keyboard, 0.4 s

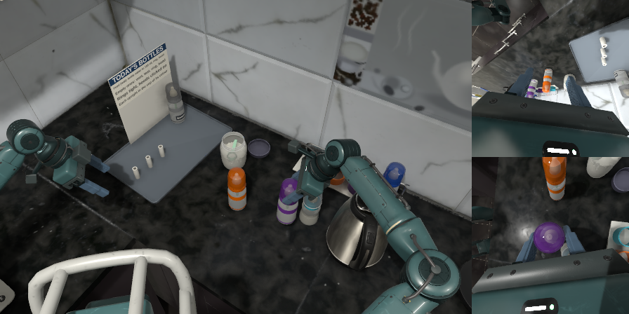R 123 828 573, -48 87 11, 25 1 97, 50. L -343 745 556, 50 86 10, -18 -1 98, 66. Base. Camera 998, -2 77 64, 100 2 0

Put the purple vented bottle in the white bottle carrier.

R> d27 r9 w67 e16 x8
